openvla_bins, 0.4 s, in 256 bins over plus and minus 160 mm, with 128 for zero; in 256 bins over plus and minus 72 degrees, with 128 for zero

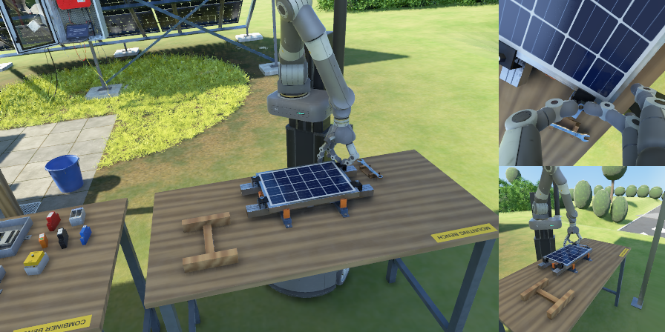R 388 -15 1487, 13 87 47, -61 -31 73, 8, tips 0 -18 157, 30 94 176, 0 13 159, -30 96 176. Base. Camera 869, -9 -85 -51

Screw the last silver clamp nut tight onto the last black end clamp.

128 128 128 133 173 155 0 128 128 128 128 128 128 128 128 128 128 128 128 128 128 128
